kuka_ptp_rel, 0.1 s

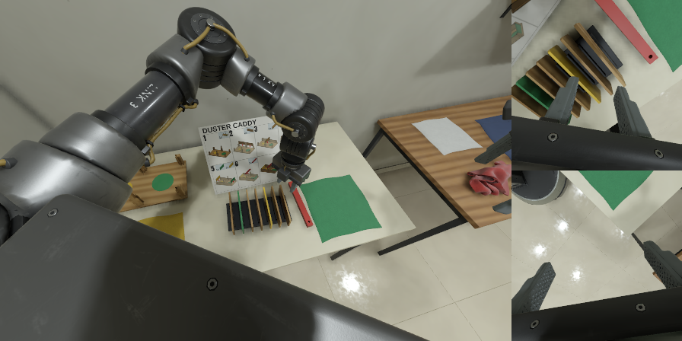R joints 140 43 -131 115 -72 30 -115, 461 -345 440, 0 0 -100, 100 -1 0, 110. L joints 98 2 -119 99 -61 4 -18, 470 41 194, -1 0 -100, -39 -92 0, 45. Torso joints 918. Head 20 55. Camera 118 24 753, 54 20 -82, 34 -94 0

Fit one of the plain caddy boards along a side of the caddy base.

L: PTP_REL {A1 -0.88, A2 0.16, A3 -0.06, A4 -0.13, A5 -0.01, A6 -0.70, A7 3.31}
L: GRIP(42.0)
